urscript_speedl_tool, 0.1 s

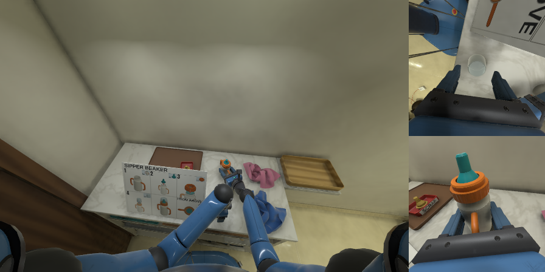R 132 807 482, -38 29 88, 92 0 39, 57. L 75 783 226, 0 100 0, -3 0 100, 72. Base. Camera 858, 0 72 69, 100 0 0

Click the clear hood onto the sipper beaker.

speedl(in_tool([0.000, 0.000, 0.000, 0.00, 0.00, 0.00]), a=5) # right
rq_move(126) # right
speedl(in_tool([-0.003, -0.001, 0.010, 0.00, 0.00, 0.00]), a=5) # left
rq_move(61) # left
set_base([0.000, 0.000, 0.00])
